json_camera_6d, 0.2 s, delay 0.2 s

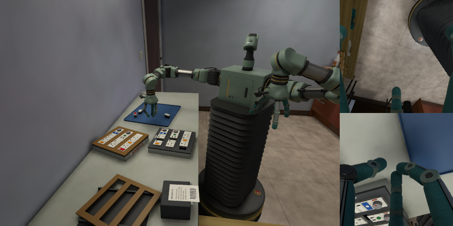R -124 11 1287, 1 91 42, 91 -18 37, 12, tips 0 -25 147, 7 4 147, -7 4 147. L 433 16 801, 1 90 43, -70 -30 65, 142, tips 0 82 147, 71 -41 147, -71 -41 147. Base. Camera 658, -1 -90 -43
{"right": {"position": [-0.124, 0.011, 1.287], "rotation": [-0.414, -0.381, 0.827, 0.910, -0.185, 0.371], "gripper": 0.012, "thumb": [0.000, -0.025, 0.147], "index": [0.007, 0.004, 0.147], "middle": [-0.007, 0.004, 0.147]}, "left": {"position": [0.433, 0.016, 0.801], "rotation": [-0.719, 0.308, -0.624, -0.695, -0.300, 0.653], "gripper": 0.142, "thumb": [0.000, 0.082, 0.147], "index": [0.071, -0.041, 0.147], "middle": [-0.071, -0.041, 0.147]}, "base": [0.000, 0.000, 0.000]}

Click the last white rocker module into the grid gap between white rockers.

{"right": {"position": [-0.167, -0.028, 1.374], "rotation": [-0.705, -0.294, 0.646, 0.709, -0.311, 0.632], "gripper": 0.012, "thumb": [0.000, -0.024, 0.146], "index": [0.007, 0.004, 0.147], "middle": [-0.007, 0.005, 0.146]}, "left": {"position": [0.432, 0.017, 0.800], "rotation": [-0.719, 0.307, -0.624, -0.695, -0.300, 0.653], "gripper": 0.142, "thumb": [0.000, 0.082, 0.147], "index": [0.071, -0.041, 0.147], "middle": [-0.071, -0.041, 0.147]}, "base": [0.000, 0.000, 0.000]}
